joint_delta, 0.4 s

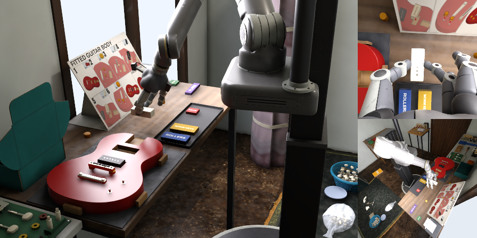R joints 66 54 56 140 65 -47 24, 500 -91 93, 42 -7 -90, -17 -99 0, 29, tips 0 -27 176, 30 94 176, 0 25 178, -30 95 176. Torso joints 841. Base. Camera -62 1448 855, 24 -86 -45, -97 -25 -3

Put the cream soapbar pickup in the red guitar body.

R417483549520581473571485t500517495i500500500m500474490r500500500 T501 B500500500
